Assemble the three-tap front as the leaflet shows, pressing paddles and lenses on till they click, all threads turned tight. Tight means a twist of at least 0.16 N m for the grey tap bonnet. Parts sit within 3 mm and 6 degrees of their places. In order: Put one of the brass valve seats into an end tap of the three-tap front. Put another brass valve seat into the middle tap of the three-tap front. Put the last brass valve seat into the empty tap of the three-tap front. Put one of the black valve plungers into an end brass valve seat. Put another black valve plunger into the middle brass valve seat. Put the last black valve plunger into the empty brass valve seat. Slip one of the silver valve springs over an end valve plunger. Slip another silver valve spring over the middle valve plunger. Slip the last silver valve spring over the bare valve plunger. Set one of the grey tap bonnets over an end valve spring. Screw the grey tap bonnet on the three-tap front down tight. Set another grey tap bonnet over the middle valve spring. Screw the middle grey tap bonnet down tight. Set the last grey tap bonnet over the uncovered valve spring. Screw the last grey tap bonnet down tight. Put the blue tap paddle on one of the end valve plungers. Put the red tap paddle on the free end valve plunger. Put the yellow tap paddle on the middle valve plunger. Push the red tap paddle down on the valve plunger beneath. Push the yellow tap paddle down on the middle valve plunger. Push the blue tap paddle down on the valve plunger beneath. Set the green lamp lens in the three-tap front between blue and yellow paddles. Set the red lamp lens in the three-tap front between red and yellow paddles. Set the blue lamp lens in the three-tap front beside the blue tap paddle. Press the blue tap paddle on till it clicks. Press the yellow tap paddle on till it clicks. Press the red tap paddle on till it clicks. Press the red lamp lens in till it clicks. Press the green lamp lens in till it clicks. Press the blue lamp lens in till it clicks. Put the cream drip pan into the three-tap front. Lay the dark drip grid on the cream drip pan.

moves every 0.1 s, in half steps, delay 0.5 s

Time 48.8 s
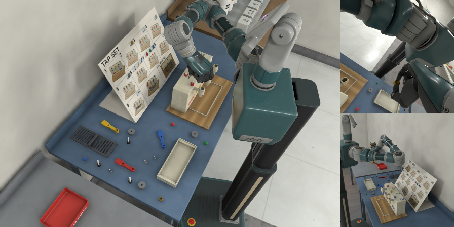C553 R539715453501600500586499449005t518532607i518559608m506545565r490543557l478542552e555683529

R542590594500524502500
R557582593502520502500
R566572589502516500500
R571560584502514500500
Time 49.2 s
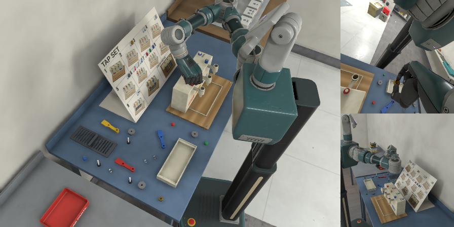C553 R537736469501600500571499429005t518532607i518559608m506545565r490543557l478542552e578687534

R573548576502510500500
R572538563500508500500
R560526551
R543516534502502500500
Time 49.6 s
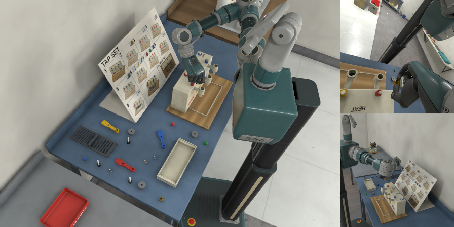C553 R548754490501600499559499419005t518532607i518559608m506545565r490543557l478542552e601682533

R525508518502502500500
R509502504
hold
hold
